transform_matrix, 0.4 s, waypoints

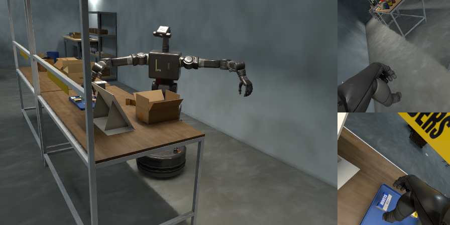R 554 -512 899, -6 7 -100, 67 -74 -9, 79, tips 15 0 125, 21 93 126, 4 94 125, -12 94 122, -27 93 108. L 407 693 980, -6 -5 -100, -76 -64 7, 40, tips 15 -19 124, 21 -74 126, 4 -75 125, -13 -75 121, -27 -77 109. Base. Camera 2499 445 1491, -93 -15 -32, -17 98 5
right matrix: 0.744 0.665 -0.060 0.554 0.668 -0.741 0.070 -0.512 0.002 -0.092 -0.996 0.899; gripper: 0.079; thumb: 0.015 0.000 0.125; index: 0.021 0.093 0.126; middle: 0.004 0.094 0.125; ring: -0.012 0.094 0.122; little: -0.027 0.093 0.108
left matrix: 0.644 -0.763 -0.057 0.407 -0.765 -0.642 -0.047 0.693 -0.001 0.073 -0.997 0.980; gripper: 0.040; thumb: 0.015 -0.019 0.124; index: 0.021 -0.074 0.126; middle: 0.004 -0.075 0.125; ring: -0.013 -0.075 0.121; little: -0.027 -0.077 0.109
base: 0.000 0.000 0.000

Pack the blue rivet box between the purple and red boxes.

right matrix: 0.755 0.653 -0.061 0.554 0.656 -0.752 0.061 -0.520 -0.006 -0.086 -0.996 0.811; index: 0.021 0.094 0.126; little: -0.027 0.095 0.107
left matrix: 0.644 -0.763 -0.056 0.408 -0.765 -0.642 -0.046 0.693 -0.001 0.073 -0.997 0.980; ring: -0.013 -0.075 0.122
